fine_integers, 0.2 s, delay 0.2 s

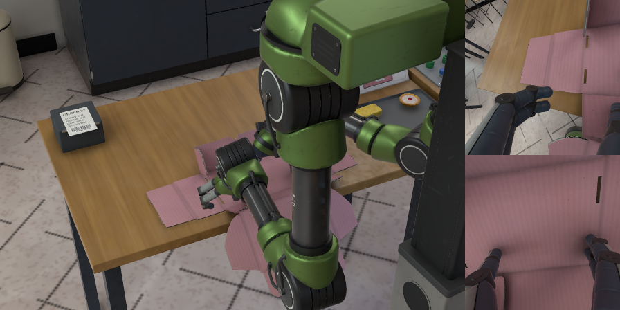R 534 -7 816, 0 0 -100, -11 -99 0, 126, tips 0 -74 146, 12 74 147, -12 74 147. L 486 197 866, 52 36 -77, 2 -91 -41, 82, tips 0 104 126, 12 6 136, -12 5 136. Base. Camera -667 764 2009, 69 -38 -62, -49 -87 -1
53401,-704,81611,31346,-1668,78,12610,0,-7446,14576,1151,7404,14657,-1151,7411,14656,48641,19666,86569,-26196,1303,-7416,8193,0,10444,12572,1151,561,13557,-1151,521,13552,0,0,0

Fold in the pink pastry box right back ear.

53092,-867,80177,31382,-1701,-22,11635,0,-7217,14601,1151,6843,14872,-1151,6845,14880,47220,19390,86960,-26255,1325,-7439,7701,0,9584,13313,1151,550,13554,-1151,510,13549,0,0,0
